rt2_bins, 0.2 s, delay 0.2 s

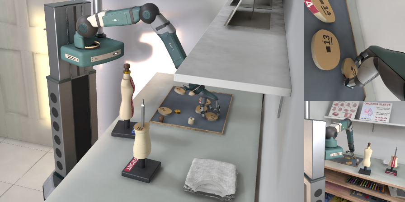R 670 283 23, 34 -23 -91, 59 81 1, 39, tips 15 9 125, 15 83 126, 6 44 74. Base. Camera 1542 -1178 861, -60 68 -42, 74 67 3

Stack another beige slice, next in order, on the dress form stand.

0 128 128 128 128 128 128 165 128 130 128 128 127 128 128 128 126 128 128 128
